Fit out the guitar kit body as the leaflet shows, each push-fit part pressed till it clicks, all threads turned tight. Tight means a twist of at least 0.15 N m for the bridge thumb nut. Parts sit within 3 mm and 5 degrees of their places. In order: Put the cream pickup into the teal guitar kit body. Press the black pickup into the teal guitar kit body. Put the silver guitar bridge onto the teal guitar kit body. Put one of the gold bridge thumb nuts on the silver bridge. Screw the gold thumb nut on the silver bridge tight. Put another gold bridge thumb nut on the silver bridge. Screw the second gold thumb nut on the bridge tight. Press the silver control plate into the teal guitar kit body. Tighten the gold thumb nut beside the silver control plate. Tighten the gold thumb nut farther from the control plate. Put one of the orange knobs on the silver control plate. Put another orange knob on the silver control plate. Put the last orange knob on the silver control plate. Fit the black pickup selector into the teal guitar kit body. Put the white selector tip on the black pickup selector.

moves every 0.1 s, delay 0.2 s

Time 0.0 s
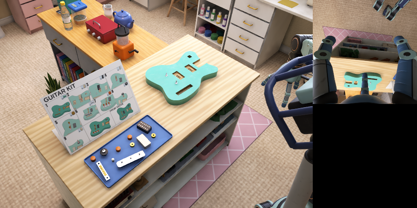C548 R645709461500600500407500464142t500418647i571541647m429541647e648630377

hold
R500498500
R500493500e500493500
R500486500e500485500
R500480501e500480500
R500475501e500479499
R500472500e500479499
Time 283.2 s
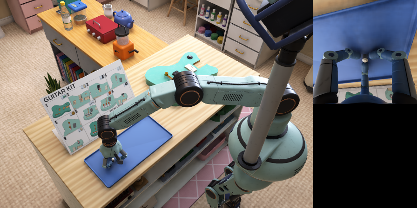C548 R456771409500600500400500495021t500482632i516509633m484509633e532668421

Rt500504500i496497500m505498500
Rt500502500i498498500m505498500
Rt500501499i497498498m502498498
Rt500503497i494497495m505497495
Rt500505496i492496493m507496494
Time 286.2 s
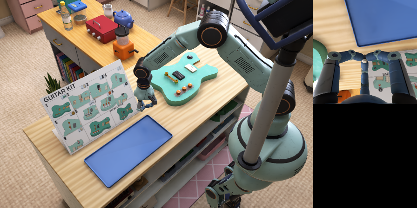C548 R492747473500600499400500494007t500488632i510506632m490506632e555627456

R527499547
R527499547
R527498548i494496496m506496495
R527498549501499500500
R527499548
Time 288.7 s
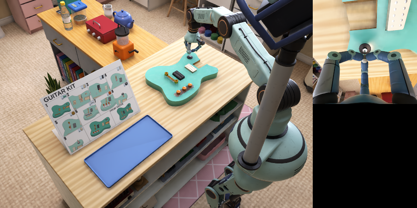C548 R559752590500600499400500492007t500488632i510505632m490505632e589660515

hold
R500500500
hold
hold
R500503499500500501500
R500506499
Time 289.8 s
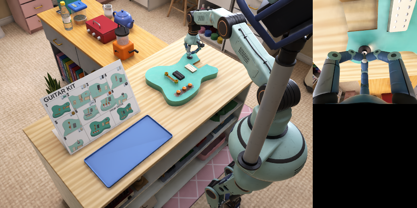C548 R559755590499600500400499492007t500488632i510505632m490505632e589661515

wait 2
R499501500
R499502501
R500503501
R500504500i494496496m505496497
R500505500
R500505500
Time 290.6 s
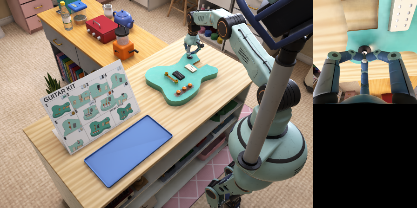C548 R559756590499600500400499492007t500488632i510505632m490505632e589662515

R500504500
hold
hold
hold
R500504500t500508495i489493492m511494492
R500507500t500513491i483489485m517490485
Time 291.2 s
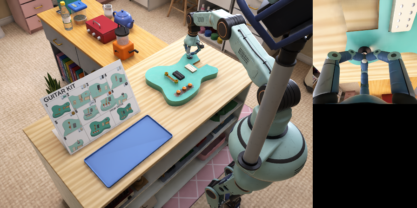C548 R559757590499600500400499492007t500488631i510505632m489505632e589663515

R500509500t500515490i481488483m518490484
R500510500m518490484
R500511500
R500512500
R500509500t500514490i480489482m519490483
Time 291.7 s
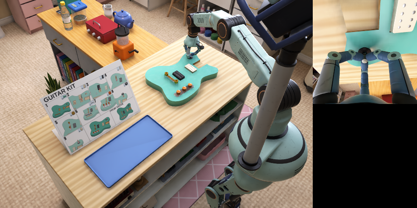C548 R559759590499600500400499492007t500488631i510505632m490505631e589664516

hold
R500507500
R500504500
hold
hold
R500502500
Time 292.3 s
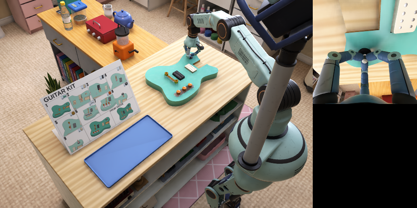C548 R559759590499600500400499492007t500488631i510505632m490505631e589664516

R500501500
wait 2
Rt500507495i489494492m511494492
R500502500t500500499i499500500m501500500
Rt500498500i502501500m498501500
R500501500t500496500i504502500m496502500
R500500500t500489502i510506500m490506500
R500497500t500484502i514509500m486509501
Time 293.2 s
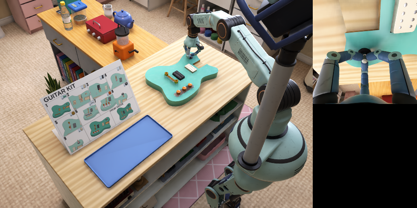C548 R559759590499600500400499492010t500486631i511506632m489506631e589664516

R500490500t500489501i511507500m489507501
R500482500i506503501m494504501
R500469500
R500457500
R500451500
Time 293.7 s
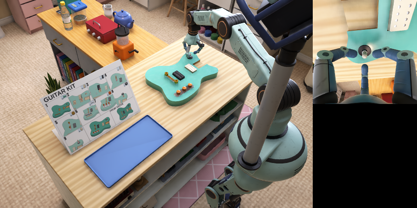C548 R559754590499600500400499492040t500472633i524514632m476514632e589662515

R500454500
R500464500
R500477500
R500489500
hold
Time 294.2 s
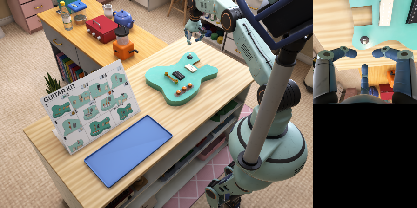C548 R559731590499600500400499492040t500472633i525514633m476514633e590651512

R500500500
hold
hold
hold
hold
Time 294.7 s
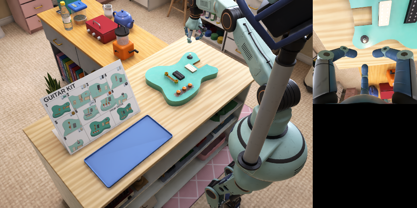C548 R559730590499600500400499492040t500472633i525514633m476514633e591650511

hold
hold
hold
hold
hold
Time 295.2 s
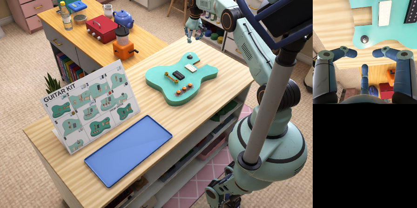C548 R559730590499600500400499492040t500472633i525514633m476514633e591650511

done
